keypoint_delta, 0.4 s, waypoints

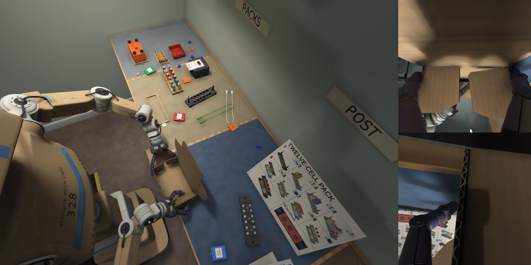R -31 992 192, 66 66 35, -51 5 86, 43, tips 0 -18 146, 0 41 147. L -142 1001 364, 32 61 -72, 90 5 44, 126, tips 0 78 144, 0 -76 145. Base. Camera 1869, 3 86 50, 100 -3 0

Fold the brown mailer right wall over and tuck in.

R501502499497500505502499496t500506501i500500499 L499500499498500499506501502t500494503i500507503 B500499500
